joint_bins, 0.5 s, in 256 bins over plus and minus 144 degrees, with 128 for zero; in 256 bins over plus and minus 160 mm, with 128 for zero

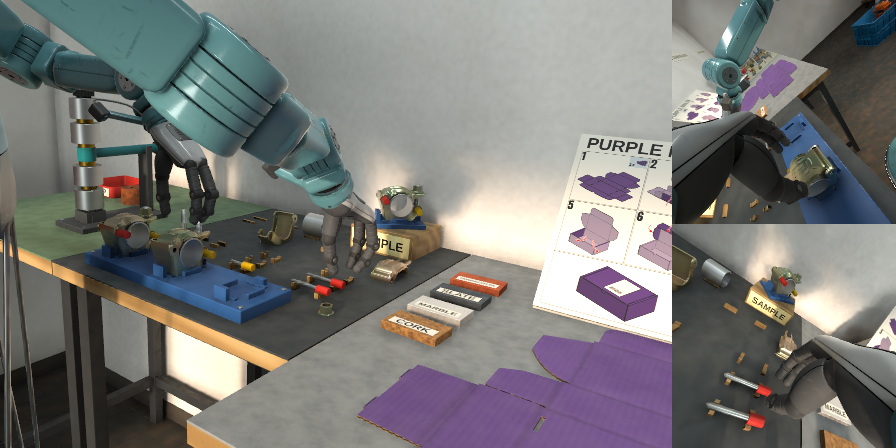R joints 55 17 -73 63 30 -46 54, 587 -86 49, -1 11 -99, 100 10 0, 25, tips 15 27 124, 21 67 126, 4 67 125. L joints 50 42 -74 111 60 -50 -4, 384 75 118, -3 -2 -100, -37 93 -1, 56, tips 15 -11 124, 24 -83 126, 6 -82 125. Torso joints 400. Base. Camera 80 -761 335, 57 78 -25, 82 -57 6

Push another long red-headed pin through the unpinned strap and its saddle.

127 127 128 126 127 130 128 68 128 128 128 128 128 128 128 128 128 128 128 128 128 128 128 128 150 128 128 128 128 128 128 128 128 128 128 128 128 128
